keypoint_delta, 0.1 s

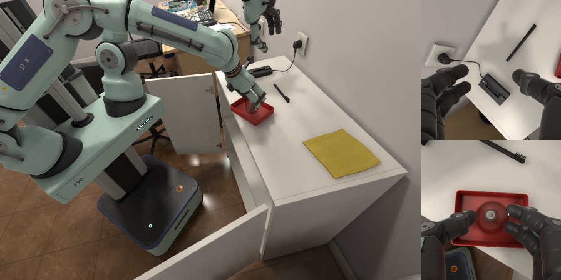R 92 489 638, 36 89 28, 62 0 -79, 44, tips 0 -33 176, 15 33 178, -15 33 178. L 187 345 817, 44 89 10, -55 36 -75, 68, tips 0 46 176, 15 -45 178, -15 -45 178. Camera 1362, -11 74 66, 99 14 0

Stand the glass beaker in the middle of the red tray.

R500503499509500489490500512t500509497i500492498m500492498 L500500500497501496502498503t500500500i500500500m500500500
